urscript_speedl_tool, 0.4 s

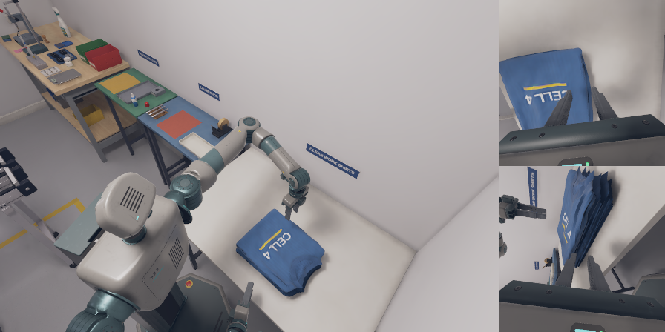R 4 1187 383, 23 39 89, -9 92 -38, 28. L 202 1099 696, 0 100 0, 71 0 71, 49. Base. Camera 1276, 0 74 67, 100 0 0

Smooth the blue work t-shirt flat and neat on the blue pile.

speedl(in_tool([-0.001, -0.001, -0.001, 0.00, 0.00, 0.00]), a=5) # right
rq_move(199) # right
speedl(in_tool([0.001, -0.001, -0.001, 0.00, 0.00, 0.00]), a=5) # left
rq_move(158) # left
set_base([-0.207, -0.002, 0.007])
